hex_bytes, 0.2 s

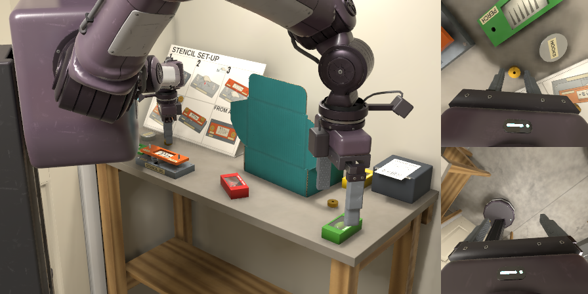R 173 431 842, 0 100 0, 19 0 -98, 110. L -174 726 1860, 0 100 0, -20 0 98, 42. Base. Camera 753, 0 38 93, 100 1 0

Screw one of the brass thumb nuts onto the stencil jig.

8008008008008008000008017FE87B80780480AD42800800800
